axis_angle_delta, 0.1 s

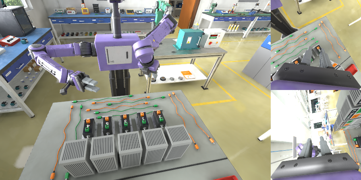R 542 -145 409, 62 78 7, 3 7 -100, 29. L 469 163 394, -31 38 -87, 67 73 9, 29. Base. Camera 1016 -43 787, -73 15 -66, 18 98 2

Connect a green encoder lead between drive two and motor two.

right position: -1.8 1.2 -2.0; rotation: -0.11 -0.84 0.52 16.3
left position: -0.3 0.7 -1.7; rotation: 0.19 0.38 -0.90 5.0
base: 0.0 0.0 0.0
